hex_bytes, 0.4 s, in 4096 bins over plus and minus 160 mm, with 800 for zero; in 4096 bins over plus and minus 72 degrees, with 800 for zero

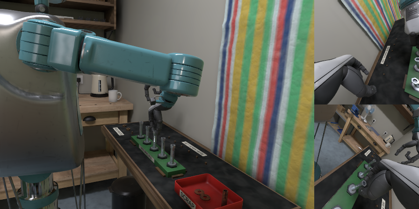R 5 304 915, 1 100 -1, -47 1 88, 12, tips 15 27 124, 15 66 125, 6 43 74. L -5 218 1143, 0 100 0, -100 0 9, 25, tips 15 -19 124, 15 -74 126, 6 -44 74. Base. Camera 422, 1 21 98, 100 -4 0

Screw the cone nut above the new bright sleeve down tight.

81380A8018027FD311DEC800800800800800800800800800800800800800800800BFC800800800800800800800800800800800800
